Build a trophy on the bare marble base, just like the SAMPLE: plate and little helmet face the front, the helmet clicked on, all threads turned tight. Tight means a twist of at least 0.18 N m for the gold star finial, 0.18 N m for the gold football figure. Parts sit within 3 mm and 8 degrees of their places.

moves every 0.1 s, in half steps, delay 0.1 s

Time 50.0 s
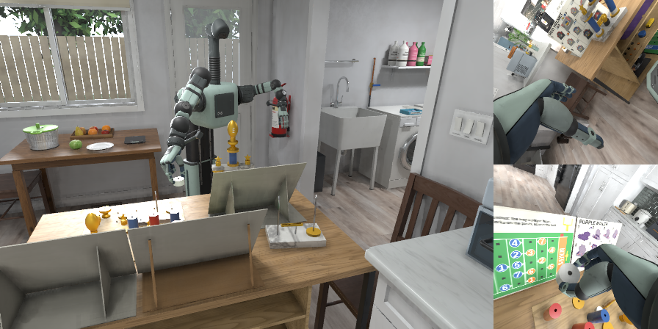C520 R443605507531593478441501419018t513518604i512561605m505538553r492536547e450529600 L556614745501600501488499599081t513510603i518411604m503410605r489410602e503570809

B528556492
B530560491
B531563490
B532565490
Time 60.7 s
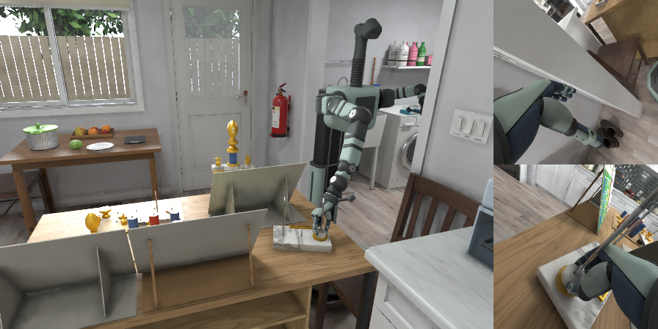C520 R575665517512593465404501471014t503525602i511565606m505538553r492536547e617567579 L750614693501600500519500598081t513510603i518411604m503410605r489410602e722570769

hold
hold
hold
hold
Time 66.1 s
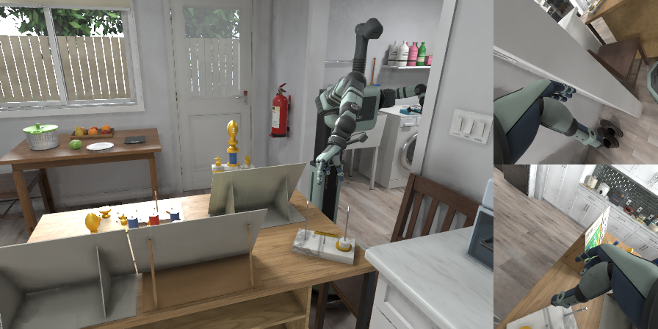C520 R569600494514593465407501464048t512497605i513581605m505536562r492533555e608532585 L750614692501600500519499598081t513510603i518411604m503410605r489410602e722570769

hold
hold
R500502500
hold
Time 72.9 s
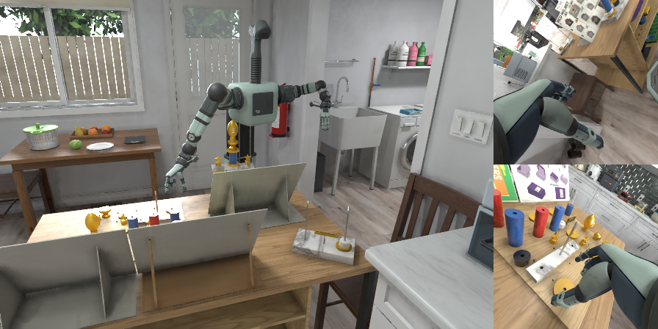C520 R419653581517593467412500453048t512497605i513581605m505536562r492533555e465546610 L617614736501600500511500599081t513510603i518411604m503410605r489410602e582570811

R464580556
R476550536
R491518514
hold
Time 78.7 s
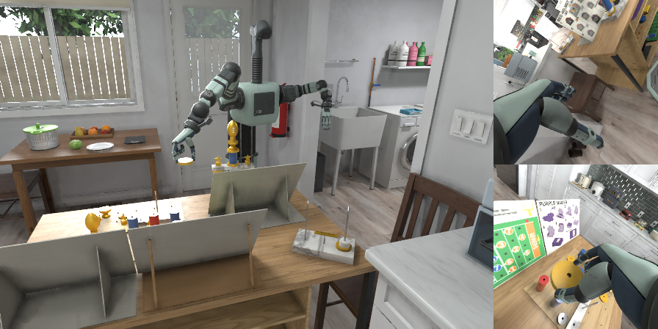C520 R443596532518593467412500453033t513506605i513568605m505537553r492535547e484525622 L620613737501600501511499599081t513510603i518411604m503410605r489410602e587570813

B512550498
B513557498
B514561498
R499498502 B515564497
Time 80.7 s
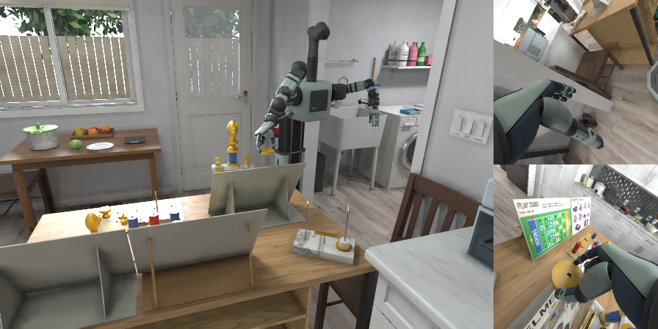C520 R521595559517593466410500455033t513506605i513568605m505537553r492535547e563525647 L703614760501600500513500599081t513510603i518411604m503410605r489410602e672570834

B549505494
B554505493
B557506492
B560506492
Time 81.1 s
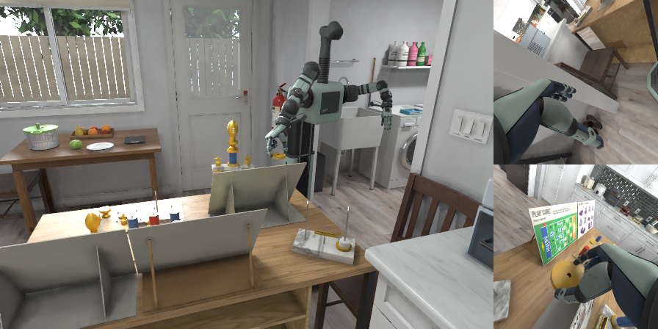C520 R531595544516593466410500457033t513506605i513568605m505537553r492535547e573525631 L717614741501600500515500599081t513510603i518411604m503410605r489410602e685570817

B560506492
B560506492
B557506492
B553505493
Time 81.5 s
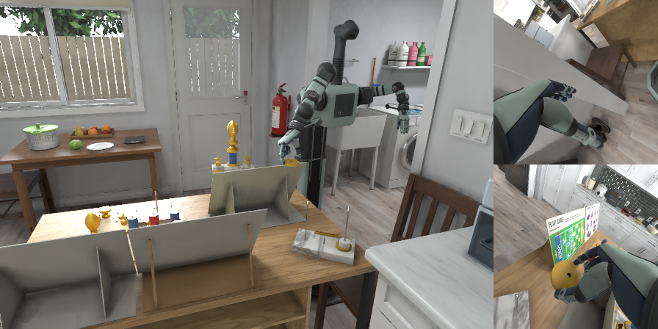C520 R542595525515593466409500459033t513506605i513568605m505537553r492535547e586525612 L732614718501600500518499598081t513510603i518411604m503410605r489410602e703570795

B548505494
B542505494
B535504495
B526502496
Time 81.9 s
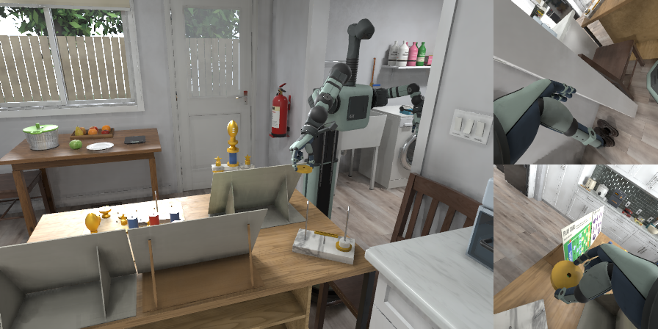C520 R550595509515593466408500461033t513506605i513568605m505537553r492535547e596524596 L744614699501600500519499598081t513510603i518411604m503410605r489410602e716570776

B516501498
B507501499
hold
hold
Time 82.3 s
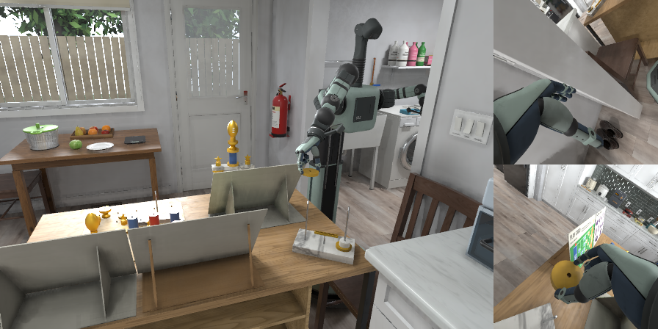C520 R553596503514593466408500462033t513506605i513568605m505537553r492535547e600524590 L749614691500600501520499598081t513510603i518411604m503410605r489410602e720570769

hold
hold
hold
hold
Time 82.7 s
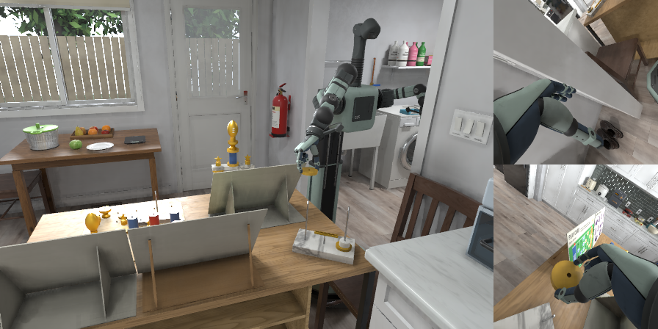C520 R553595504514593466408500462033t513506605i513568605m505537553r492535547e600524589 L748614692501600500520500598081t513510603i518411604m503410605r489410602e721570769

hold
hold
R507532525500512500500
R518568543500522500500
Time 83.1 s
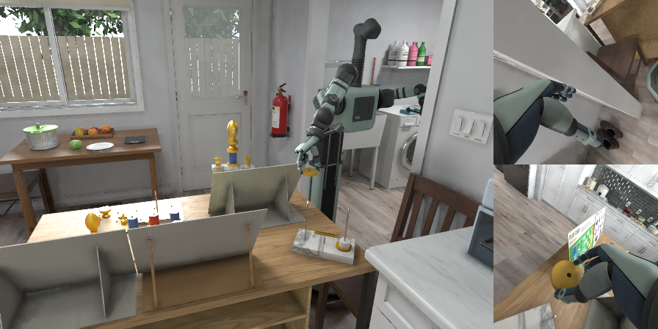C520 R553595504514593466408500462033t513506605i513568605m505537553r492535547e600524589 L748614692501600500520500598081t513510603i518411604m503410605r489410602e721570769

R521592546501526503500
R515596538501526503500
R508592528502522501500
R505578518500516500500
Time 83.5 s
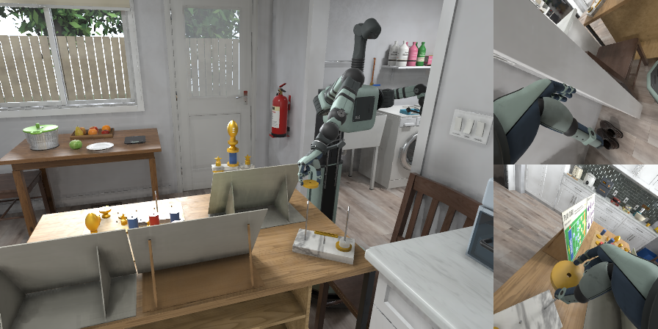C520 R557613512507593464402499478033t513506605i513568605m505537553r492535547e607530587 L749614692501600500520500598081t513510603i518411604m503410605r489410602e721570769

R501546511
R498516506
hold
hold
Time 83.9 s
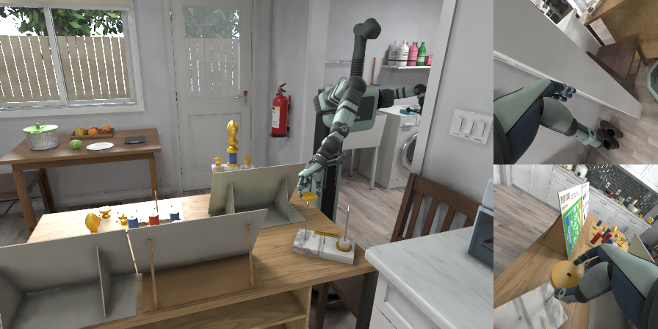C520 R557623514505593464401499485033t513506605i513568605m505537553r492535547e608536584 L748614692501600500520500598081t513510603i518411604m503410605r489410602e721570769

R499504504499500497500
R496510505
R496514505499502497500
R497514503
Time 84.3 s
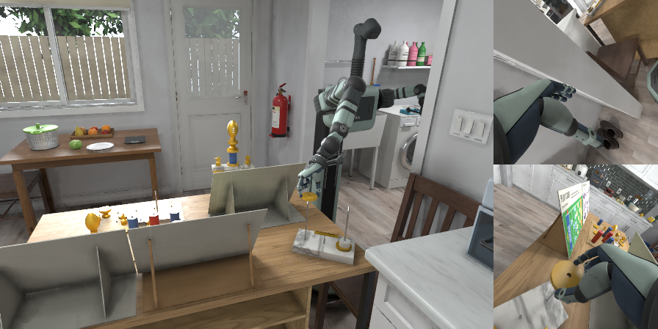C520 R557624515506593463401500485033t513506605i513568605m505537553r492535547e608537584 L749614692501600500520500598081t513510603i518411604m503410605r489410602e721570769

R499516502
R499516502
hold
hold
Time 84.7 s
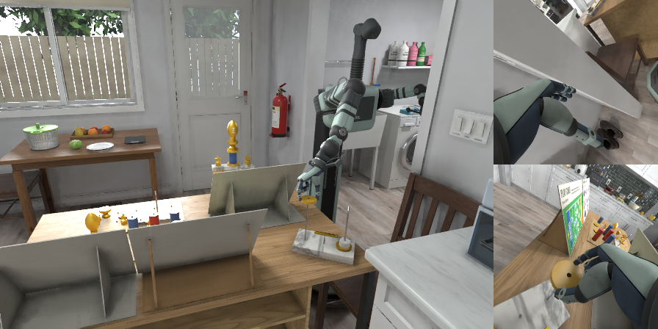C520 R557628515506593463401501486033t513507605i513569605m505537553r492535547e607539583 L748614692501600500520500598081t513510603i518411604m503410605r489410602e721570769

hold
R499536502e503530490
R500572500500498500500e502560482
R500592500e498574480
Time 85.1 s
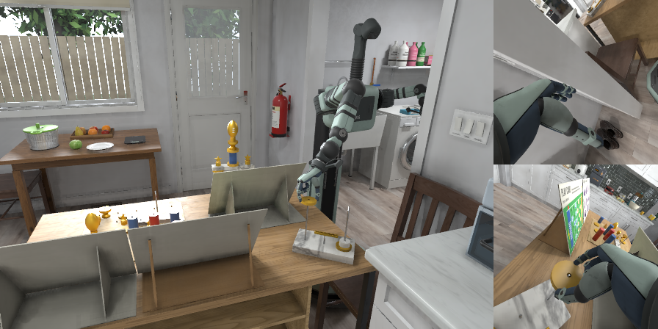C520 R557630515506593463401501486033t513507605i513569605m505537553r492535547e607541582 L748614692501600500520500598081t513510603i518411604m503410605r489410602e721570769

R500590500t499513499r500501500e497574484
R500588500
R499586502
R499586502
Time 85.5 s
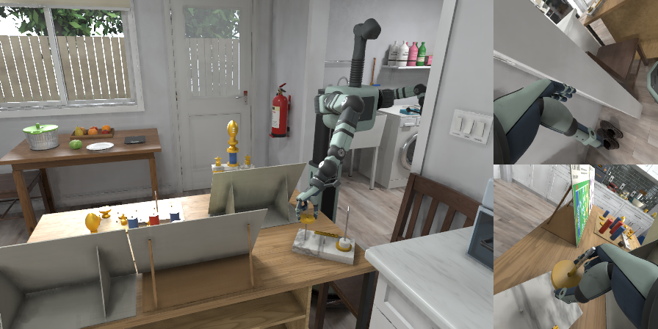C520 R557650514506593464401501486033t512507605i513569605m505537553r492536547e606557579 L748614691501600500520500598081t513510603i518411604m503410605r489410602e721570769

R500582500
R500562500
R499538502t502509500i501490500
R499518502t501503500i500496500
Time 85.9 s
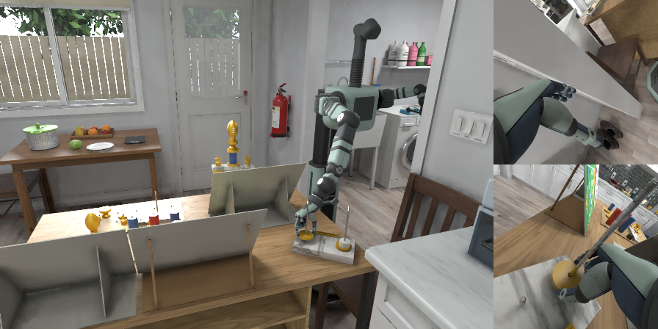C520 R557666514506593464401501486033t511507604i513569605m505537553r492536547e604572578 L748614692501600500520500598081t513510603i518411604m503410605r489410602e721570769

Rt500499500i500501500
hold
R500498500t500499500i500501500
Rt500499500
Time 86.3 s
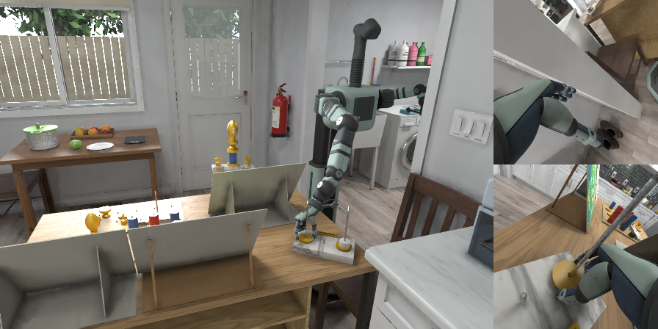C520 R557669514506593463401501486035t511506604i513571605m505537553r492536547e603574579 L748614692501600500520500598081t513510603i518411604m503410605r489410602e721570769

Rt500497500i500502500
Rt500494500i500507500m500499503r500499502
Rt501492500i500509500m500500505r500499504
Rt501494500m500500505r500499504
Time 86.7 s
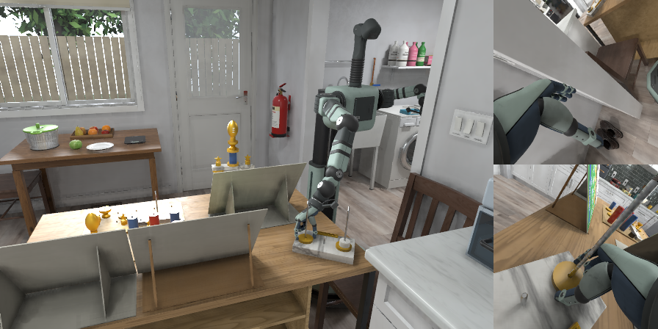C520 R557669514506593463401501486039t511503605i513574605m505537553r492536547e603574579 L748614692501600500520500598081t513510603i518411604m503410605r489410602e721570769

Rm500500505r500499505
R498482512t501499500m500500505r500499504
R495458530r500499504
R495430536500498500500t501504500i500496500
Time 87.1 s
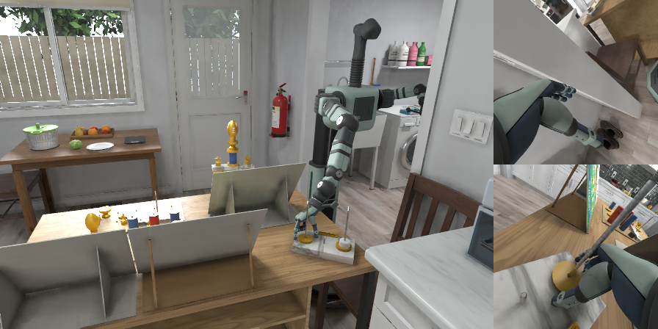C520 R557668515506593463401501486049t512497605i513581605m505537560r492534553e604573578 L748614692501600500520500598081t513510603i518411604m503410605r489410602e721570769

R494414534500496500500t500507500i500495500m500500501e518412504
R495402522500494500500t500510500i500495500e516410509
R497396510500490500500t500504500i500495500e510408516
R500392500501488498500t500504500i500495500e503406522
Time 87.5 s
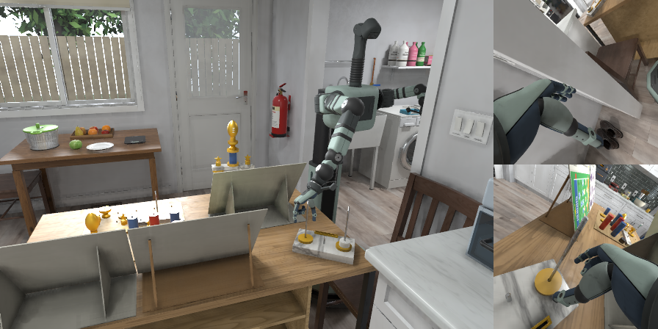C520 R556651521507593463401501483040t513503605i513576605m505537562r492534555e607554579 L748614692501600500520500598081t513510603i518411604m503410605r489410602e721570769

R503392497501486498500i500497500
R508394494500480500500t500507500i500493500m500500498r500500499
R514396490500474500500t500501500i500499500m500500501r500500501
R519400485500468500500t500501500i500497500m500500501r500499500
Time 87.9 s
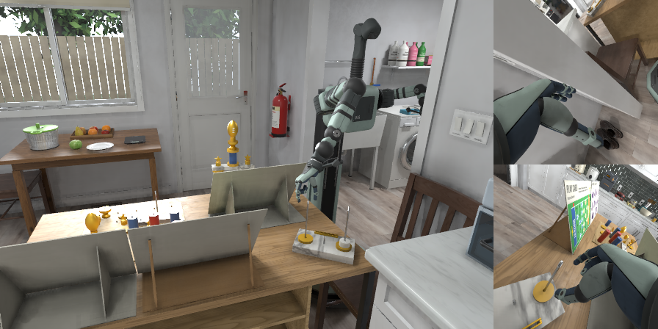C520 R557629520512593464404501472033t512507605i513571605m505537562r492534555e608536584 L748614692501600500520500598081t513510603i518411604m503410605r489410602e721570769

R523410482500466500500t500498500i500502500m500500501r500500501
R526420479500464500500
R528430479501464498500
R528436477501462498500e488470519
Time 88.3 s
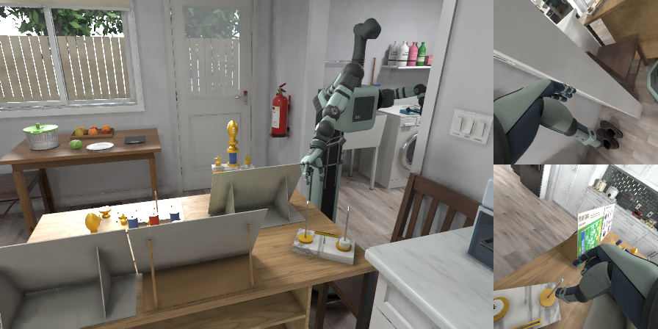C520 R563609517519593468414500450033t512508605i513570605m505537563r492534556e606522591 L749614692501600500520500598081t513510603i518411604m503410605r489410602e721570769

R528438477500462500500
R529442476500464500500
R533448475500464500500
R539462470501464498500
